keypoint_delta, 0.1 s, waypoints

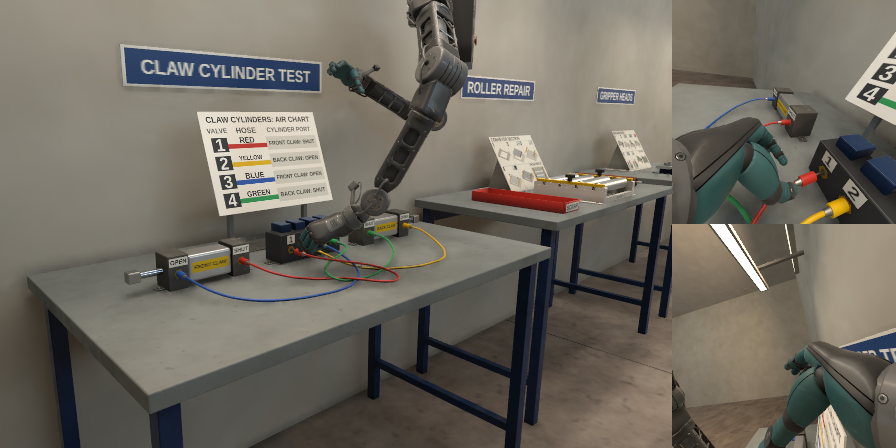R 43 -107 1755, 11 41 -90, -72 -60 -36, 96, tips 15 -12 123, 21 106 124, 4 106 125, -13 107 122. L -71 349 1317, -43 72 54, 78 0 62, 16, tips 14 -25 125, 15 -68 126, 6 -43 74, -10 -41 66. Base. Camera 413, 0 21 98, 100 -1 0

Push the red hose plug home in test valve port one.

R500501500t500500500i500500500m500500500r500500500 L498524526474482504474482492t500500500i499500500m500500500r500500500 B500500500
